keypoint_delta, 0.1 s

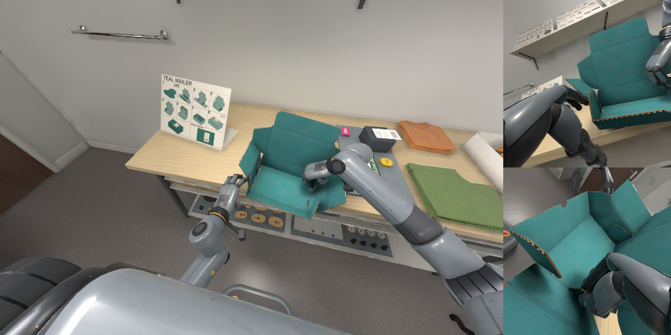R 249 565 395, 21 97 11, -92 16 35, 0, tips 16 33 122, 23 47 123, 6 48 122, -13 49 119. L -30 540 341, 39 74 55, -1 60 -80, 91, tips 17 7 123, 28 -100 125, 6 -101 124, -17 -101 121. Base. Camera 1408, 0 75 66, 100 0 0

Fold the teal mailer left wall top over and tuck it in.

R499512502500500495500500495t505535483i499482490m500493497r500499500 L522495517493499521489478515t500500500i500497498m500500500r500500500 B500500500
